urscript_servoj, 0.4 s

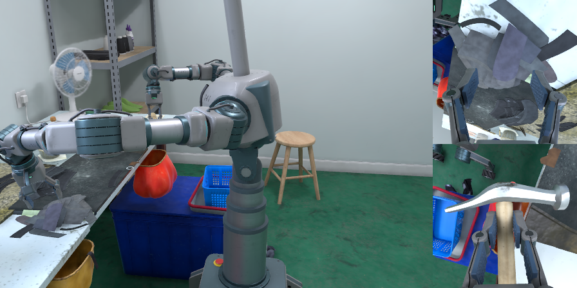R joints 103 76 -91 112 -69 87 -75, 416 -327 878, -12 32 -94, 94 35 1, 20. L joints 112 49 -116 79 122 -73 -41, 574 287 834, -7 -33 -94, 88 42 -21, 70. Torso joints 235. Base. Camera -48 1206 1374, 12 -93 -35, -99 -13 0
servoj([1.8032, 1.3271, -1.5914, 1.9568, -1.1993, 1.5171, -1.3029]) # right
rq_move(201) # right
servoj([1.9608, 0.8518, -2.0172, 1.3761, 2.1281, -1.2702, -0.7189]) # left
rq_move(69) # left
set_torso([0.235])
set_base([0.000, 0.000, 0.0000])

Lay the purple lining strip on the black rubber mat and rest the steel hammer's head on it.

servoj([1.8059, 1.3282, -1.5885, 1.9556, -1.1942, 1.5199, -1.3039]) # right
rq_move(255) # right
servoj([1.8884, 0.7657, -2.0321, 1.2992, 2.1453, -1.2487, -0.8895]) # left
rq_move(96) # left
set_base([0.000, 0.000, -0.0003])
